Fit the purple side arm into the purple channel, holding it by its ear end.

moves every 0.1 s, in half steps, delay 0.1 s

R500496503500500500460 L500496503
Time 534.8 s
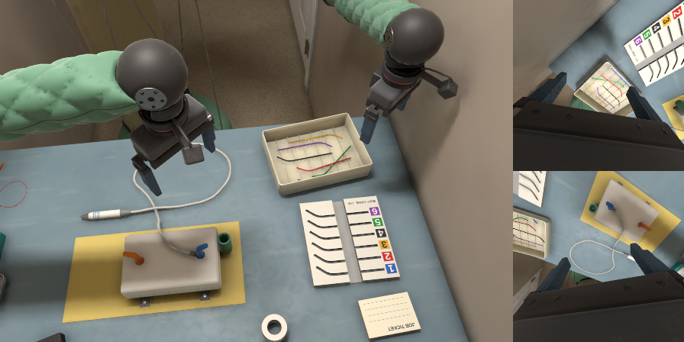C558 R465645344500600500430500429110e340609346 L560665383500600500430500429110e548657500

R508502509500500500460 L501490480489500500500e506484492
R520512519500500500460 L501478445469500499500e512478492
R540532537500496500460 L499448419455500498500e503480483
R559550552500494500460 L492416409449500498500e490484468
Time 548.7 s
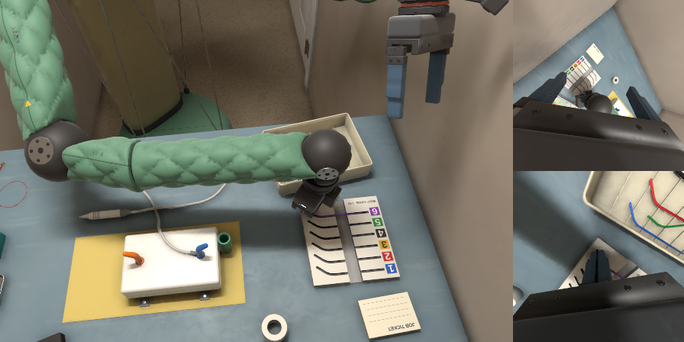C558 R524700351496600500557502582002e400652364 L556616350503581441429460442110e547643486

hold
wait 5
R500496503500500500512
hold
hold
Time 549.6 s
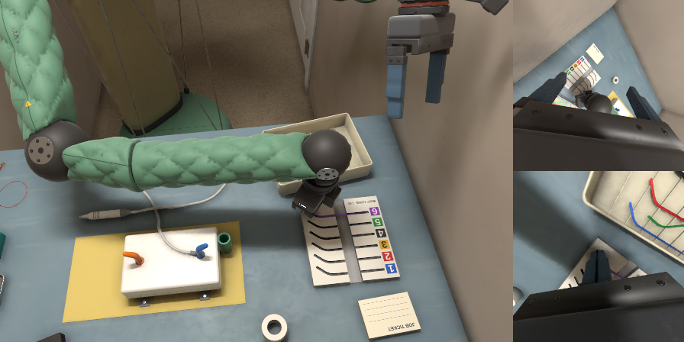C558 R524700351496600500557502582007e400653364 L556616350503581441429460442110e547643486

hold
R500492503
R500482503
R499464501
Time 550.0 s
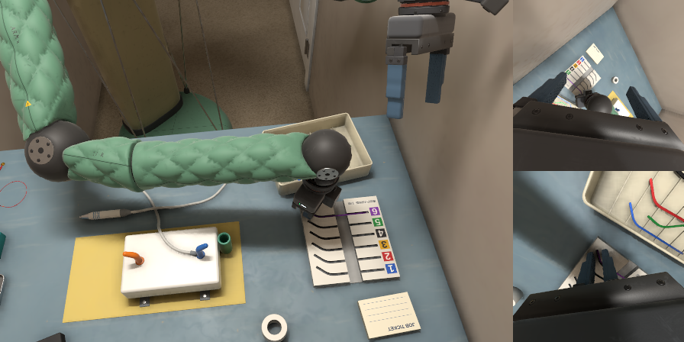C558 R524700351496600500557502582014e400652364 L556616350503581441429460442110e547643486

R500444503
R500430503
R500426503
R500438503
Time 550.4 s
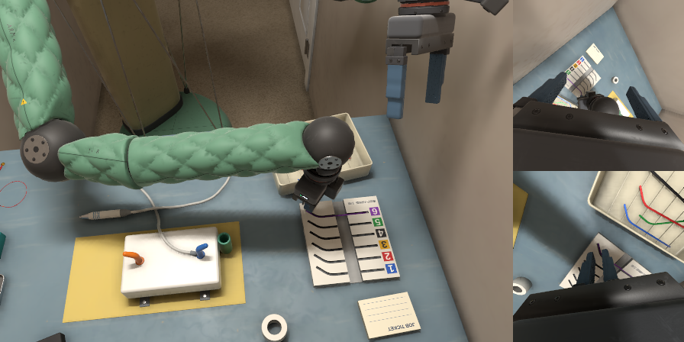C558 R524689351496600500557502582014e400649362 L556616350503581441429460442110e547643486

R501456504
R500476503e514484495
R500488503500500500500
hold
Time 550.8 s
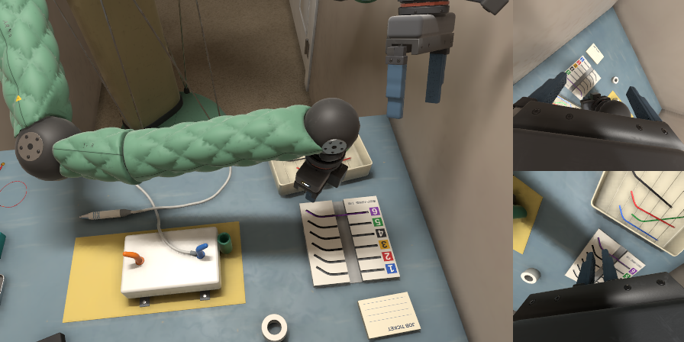C558 R524680351496600500557502582014e401644360 L556616350503581441429460442110e547643486

hold
hold
hold
hold
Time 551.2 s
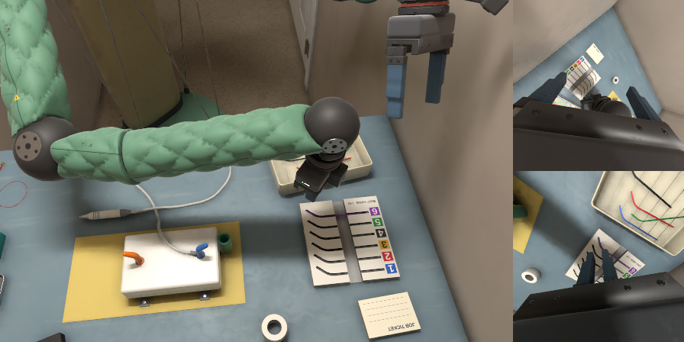C558 R524680351496600500557502582014e401644360 L556616350503581441429460442110e547643486

hold
hold
hold
hold
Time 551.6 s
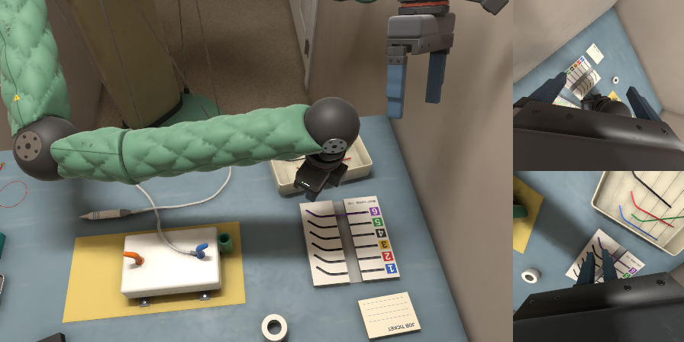C558 R524680351496600500557502582014e401644360 L556616350503581441429460442110e547643486

done
